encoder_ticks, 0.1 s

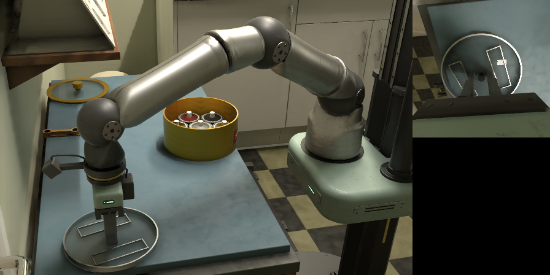R joints -33 53 -10 54 8 74 25, 636 331 855, 0 0 -100, 1 -100 0, 25. Torso joints 394. Base. Camera 638 1080 1452, -20 -86 -48, -98 22 2
1669,2651,1939,2659,2139,2887,2330,25,394,0,0,2048

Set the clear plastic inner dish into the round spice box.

1669,2651,1939,2659,2139,2888,2330,0,394,0,0,2048
